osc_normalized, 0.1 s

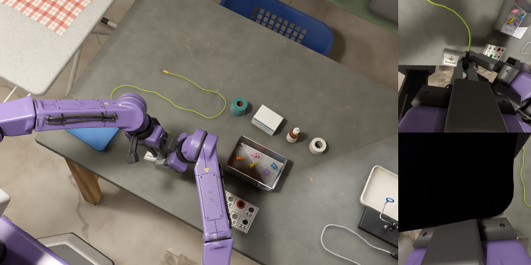R 509 -156 938, -9 45 -89, 98 19 0, 39. L 505 -138 959, 8 -39 -92, 18 -90 40, 13. Camera 107 -397 2257, 36 14 -92, 55 -83 9

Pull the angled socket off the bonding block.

[0.000, 0.001, 0.003, -0.004, 0.005, 0.001, 0.99, -0.001, 0.011, 0.018, 0.000, 0.000, 0.000, 1.00]
